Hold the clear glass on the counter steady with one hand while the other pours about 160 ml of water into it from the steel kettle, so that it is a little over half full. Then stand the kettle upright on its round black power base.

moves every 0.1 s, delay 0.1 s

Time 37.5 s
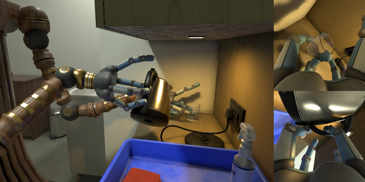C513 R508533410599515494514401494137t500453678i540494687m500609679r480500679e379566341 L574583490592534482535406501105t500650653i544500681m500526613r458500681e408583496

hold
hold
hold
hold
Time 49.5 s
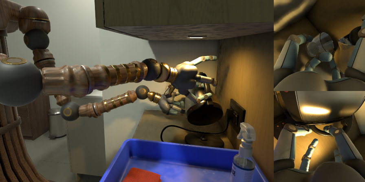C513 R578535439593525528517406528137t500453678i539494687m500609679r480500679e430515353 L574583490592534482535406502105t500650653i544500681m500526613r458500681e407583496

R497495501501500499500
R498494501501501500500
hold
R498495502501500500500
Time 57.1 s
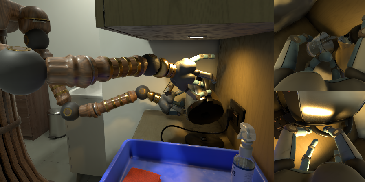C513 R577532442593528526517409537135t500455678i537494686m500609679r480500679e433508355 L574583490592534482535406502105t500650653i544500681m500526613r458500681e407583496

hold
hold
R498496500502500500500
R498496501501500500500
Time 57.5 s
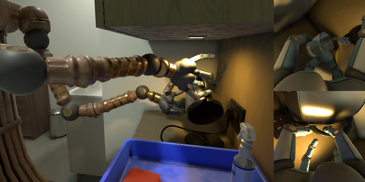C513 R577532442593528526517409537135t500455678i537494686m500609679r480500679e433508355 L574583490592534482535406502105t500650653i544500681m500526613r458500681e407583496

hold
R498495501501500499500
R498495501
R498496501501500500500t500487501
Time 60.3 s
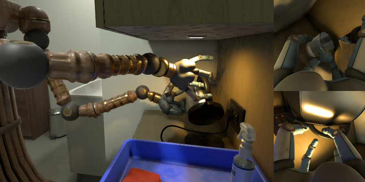C513 R577533442593530523517413547149t500441681i531494685m500609679r480500679e434505356 L574583490592534482535406502105t500650653i544500681m500526613r458500681e407583496

R498497500501500500500
R498497500501500500500
R498497501500500499500
hold
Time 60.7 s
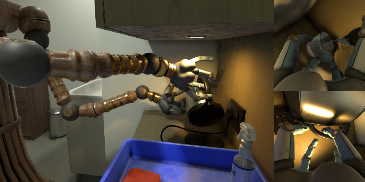C513 R577534442593530522517414549149t500441681i531494685m500609679r480500679e434504356 L574583490592534482535406502105t500650653i544500681m500526613r458500681e407583496

hold
R498496500
hold
hold
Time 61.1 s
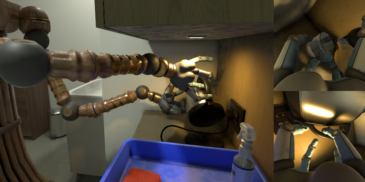C513 R578534442593530522516415550149t500441681i531494685m500609679r480500679e434504356 L574583490592534482535406502105t500650653i544500681m500526613r458500681e407583496

hold
R498496501
R498495502501501500500
R498494502500501500500
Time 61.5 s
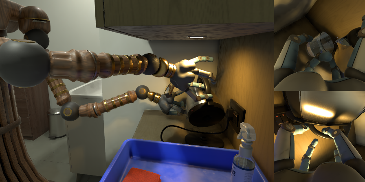C513 R578534442593530521516415550149t500441681i531494685m500609679r480500679e434504356 L574583490592534482535406502105t500650653i544500681m500526613r458500681e407583496

R497494503500500500500
hold
R498495502501500501500
R498495502500500501500
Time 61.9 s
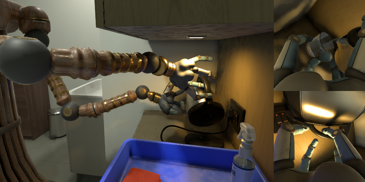C513 R577533443593531520517416552149t500441681i530494685m500609679r480500679e435503357 L574583490592534482535406502105t500650653i544500681m500526613r458500681e407583496

R498495502500500500500
hold
R498496500
hold
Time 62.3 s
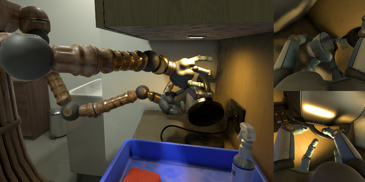C513 R578533443593532520518417553149t500441681i530494684m500609679r480500679e436501358 L574583490592534482535406502105t500650653i544500681m500526613r458500681e407583496

hold
hold
hold
hold
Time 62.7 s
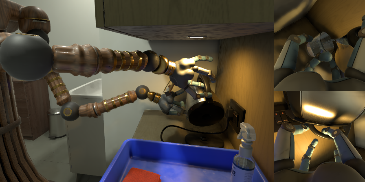C513 R578533443593532520518417553149t500441681i530494684m500609679r480500679e436501358 L574583490592534482535406502105t500650653i544500681m500526613r458500681e407583496

Re500514504
Re498526505
Re497530506
Re497530508
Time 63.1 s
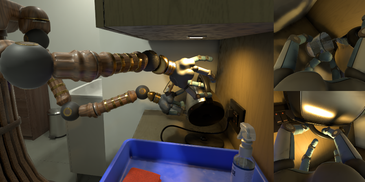C513 R578533444592533520518417553149t500441681i530494684m500609679r480500679e435506359 L574583490592534482535406502105t500650653i544500681m500526613r458500681e407583496

Re496530509
Re496529510
R497496501e496529512
Re496527513
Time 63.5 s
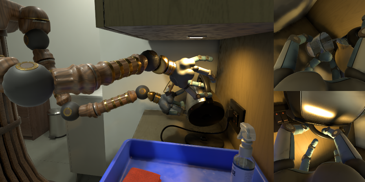C513 R578533443592533520518418554149t500441681i530494684m500609679r480500679e433518361 L574583490592534482535406502105t500650653i544500681m500526613r458500681e407583496

Re497521512
hold
R498496499
hold
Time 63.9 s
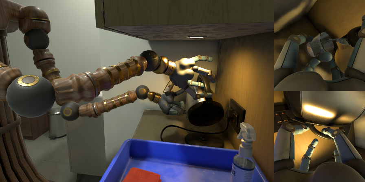C513 R577533443592533520518417553149t500441681i530494684m500609679r480500679e432526364 L574583490592534482535406502105t500650653i544500681m500526613r458500681e407583496

hold
hold
hold
R498496501
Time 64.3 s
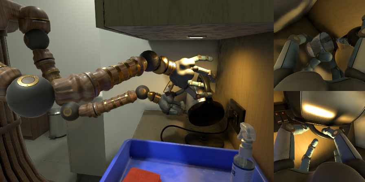C513 R577533443593533520518417553149t500441681i530494684m500609679r480500679e432526364 L574583490592534482535406502105t500650653i544500681m500526613r458500681e407583496

R498495502501500499500
R498495502500500499500
R497495502500500500500
R497495502500500500500
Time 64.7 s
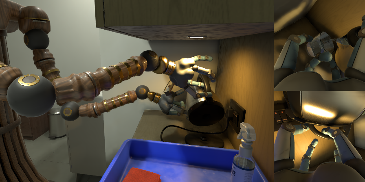C513 R578532444593532519517418555149t500441681i530494684m500609679r480500679e432525365 L574583490592534482535406502105t500650653i544500681m500526613r458500681e407583496

R498495502500500499500
R498496502500500499500
R497496502
R497495501501500500500
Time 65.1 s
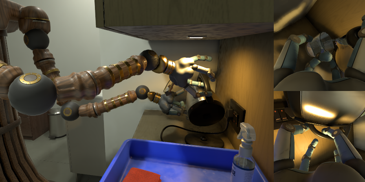C513 R578532445593532518517420557149t500441681i530494684m500609679r480500679e433525365 L574583490592534482535406502105t500650653i544500681m500526613r458500681e407583496

hold
hold
R498497500
hold
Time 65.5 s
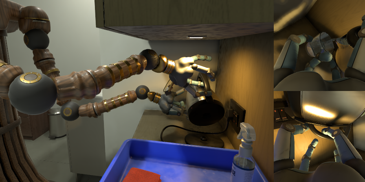C513 R577532445593533518517420557149t500441681i530495684m500609679r480500679e433524365 L574583490592534482535406502105t500650653i544500681m500526613r458500681e407583496

hold
R498495501501500500500
R498495501500499500500
R498495502
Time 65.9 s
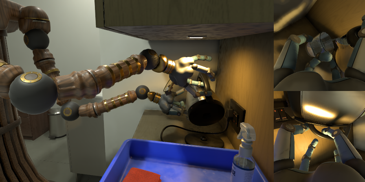C513 R578532445593533518517420558149t500441681i530495684m500609679r480500679e433524366 L574583490592534482535406502105t500650653i544500681m500526613r458500681e407583496

R498495501500500500500
R498494502
R498494501500500500500
R498495501499500500500
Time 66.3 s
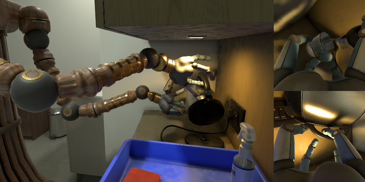C513 R578531446592534518517422560149t500441681i529495684m500609679r480500679e434523366 L574583490592534482535406502105t500650653i544500681m500526613r458500681e407583496

R498495501
hold
hold
hold
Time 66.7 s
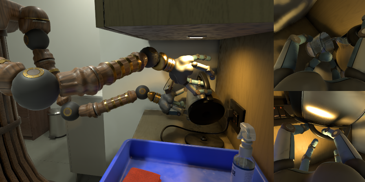C513 R578531446592534517517423561149t500441681i528495684m500609679r480500679e434522366 L574583490592534482535406502105t500650653i544500681m500526613r458500681e407583496

hold
hold
R497495500
hold
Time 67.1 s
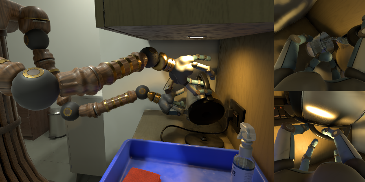C513 R578531446592534517517423561149t500441681i528495684m500609679r480500679e434522366 L574583490592534482535406502105t500650653i544500681m500526613r458500681e407583496

R497495500
hold
hold
hold
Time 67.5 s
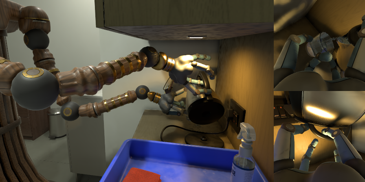C513 R577530446592534517517423561149t500441681i528495684m500609679r480500679e434522366 L574583490592534482535406502105t500650653i544500681m500526613r458500681e407583496

hold
R498499494504500499500
R498501489507500499500
R498499488509500499500
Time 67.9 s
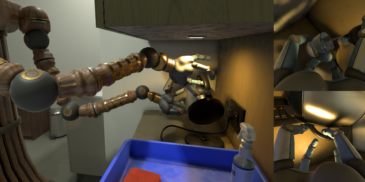C513 R577531445593533518517421559149t500441681i527496684m500609679r480500679e434523366 L574583490592534482535406502105t500650653i544500681m500526613r458500681e407583496

R498493490510499499500t500507500
R498491491511499500500
R498489491511500500500t500507499
R498491494509500500500
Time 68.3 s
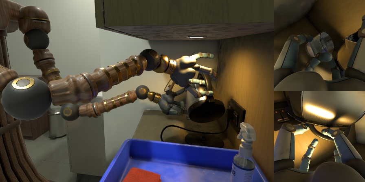C513 R577530440593530523516414548149t500442682i528496684m500609679r480500679e430527362 L574583490592534482535406502105t500650653i544500681m500526613r458500681e407583496

R498493495507500500500
R498493495507500499500
R498494495507500499500
R498497496507500500500
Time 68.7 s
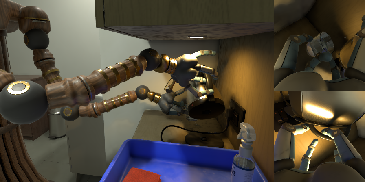C513 R577528438593528525516410541148t500442681i528496684m500609679r480500679e429529361 L574583490592534482535406502105t500650653i544500681m500526613r458500681e407583496

R498499497506500500500
R498499498505500499500
hold
R497497501503500500500
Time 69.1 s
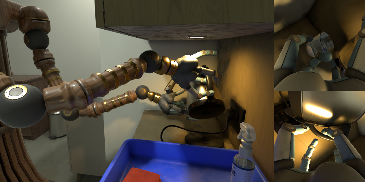C513 R577529437593527526516408537148t500442681i528496684m500609679r480500679e428531360 L574583490592534482535406502105t500650653i544500681m500526613r458500681e407583496

R497496501
hold
hold
hold
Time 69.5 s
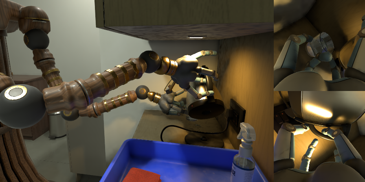C513 R577529437593527526516408537148t500442681i529496684m500609679r480500679e427531360 L574583490592534482535406502105t500650653i544500681m500526613r458500681e407583496

hold
R498496500
hold
hold
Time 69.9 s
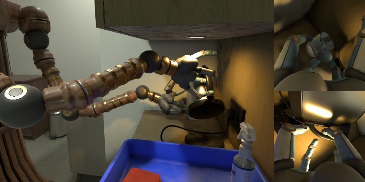C513 R577529437593527526516408537148t500442681i529496684m500609679r480500679e427531360 L574583490592534482535406502105t500650653i544500681m500526613r458500681e407583496

hold
hold
hold
hold
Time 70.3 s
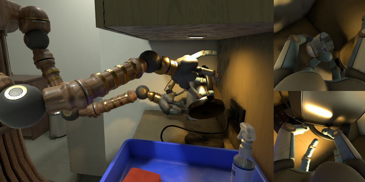C513 R577529437593527526516408537148t500442681i529496684m500609679r480500679e427531360 L574583490592534482535406502105t500650653i544500681m500526613r458500681e407583496

hold
hold
hold
hold
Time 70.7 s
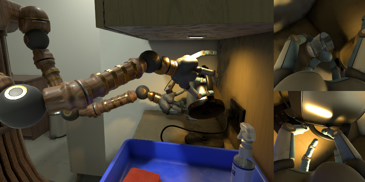C513 R577529437593527526516408537148t500442681i529496684m500609679r480500679e427531360 L574583490592534482535406502105t500650653i544500681m500526613r458500681e407583496

hold
hold
hold
R494496495504502500500
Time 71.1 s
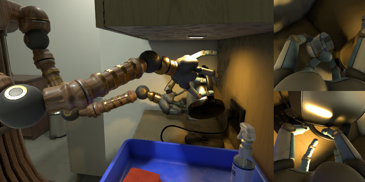C513 R577529437593527526516408537148t500442681i529496684m500609679r480500679e427531360 L574583490592534482535406502105t500650653i544500681m500526613r458500681e407583496

R489497490507505500500
R486497485509507501500
R484498483509509501500
R483497481509510501500e489519500
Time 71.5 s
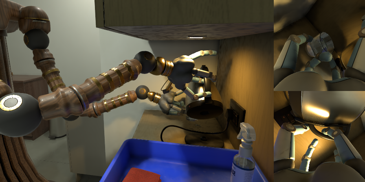C513 R573529431594526520520406529148t500442681i529495684m500609679r480500679e424536360 L574583490592534482535406502105t500650653i544500681m500526613r458500681e407583496

R483498482510509501500e489518500
R484497481511509499500
R484499482511509499500
R485501483510509498500
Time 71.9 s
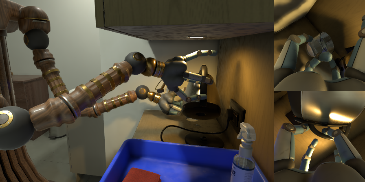C513 R566529423596526510524404515148t500442681i530495684m500609679r480500679e419545359 L574583490592534482535406502105t500650653i544500681m500526613r458500681e408583496

R485503484510509497500
R485504486511509496500
R486504486511509496500
R487504486511508495500
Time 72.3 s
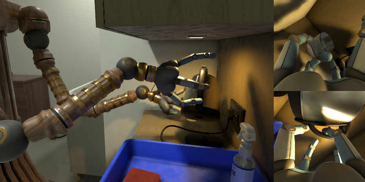C513 R560532415597522500522403501148t500442681i531495685m500609679r480500679e412556362 L574583490592534482535406502105t500650653i544500681m500526613r458500681e408583496

R487504486511508495500e485521510
R486505485511509495500e485519510
R487505486511509495500e485519513
R488506487511509494500
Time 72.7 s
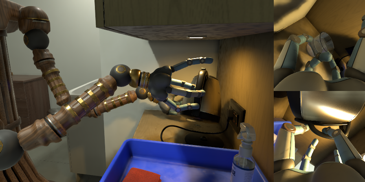C513 R555535408598518489517402487148t500442681i531495685m500609679r480500679e405565366 L574583490592534482535406502105t500650653i544500681m500526613r458500681e408583496

R488508489510509494500
R489510491510508494500
R491511491510508493500
R491512491510509492500
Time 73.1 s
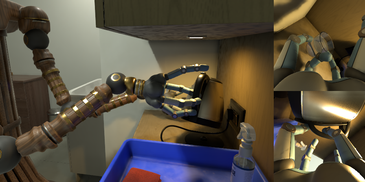C513 R550540402597514479509404475148t500443681i532495685m500609679r480500679e399572372 L574583490592534482535406502105t500650653i544500681m500526613r458500681e408583496

R491511492510509492500
R492509494509507493500
R493506494508505494500
R496502498506503495500
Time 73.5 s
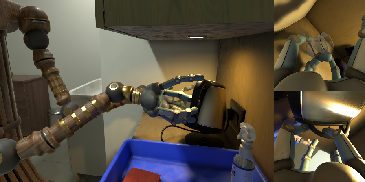C513 R547546398595510469499406466147t500443681i532495685m500609679r480500679e393578379 L574583490592534482535406502105t500650653i543500681m500526613r458500681e408583496

R498498500
hold
R498496500503500497500
R498497500
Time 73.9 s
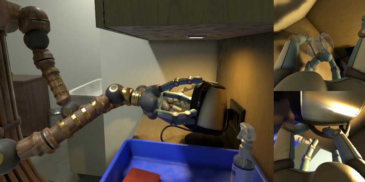C513 R547547398594509467497406465147t500443681i532495685m500609679r480500679e393579381 L574583490592534482535406502105t500650653i543500681m500526613r458500681e408583496

R500502501502500497500
R502508504
R502511506502499496500
R502511505501499497500
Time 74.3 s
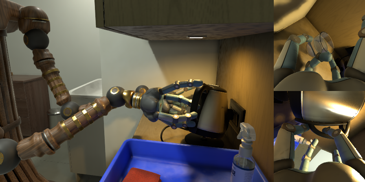C513 R548551399594509467497406466147t500443681i532495685m500609679r480500679e392580381 L574583490592534482535406502105t500650653i543500681m500526613r458500681e408583496

R501509504e500500499
R500506503e500500499
R499504502503500497500
R499503502
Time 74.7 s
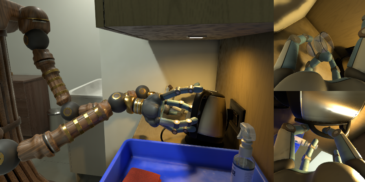C513 R549556401594509468498405468147t500443681i532495685m500609679r480500679e392580381 L574583490592534482535406502105t500650653i543500681m500526613r458500681e408583496

R499504504504500495500
R499505506505499494500
R499506507506499495500
R499507506505500495500
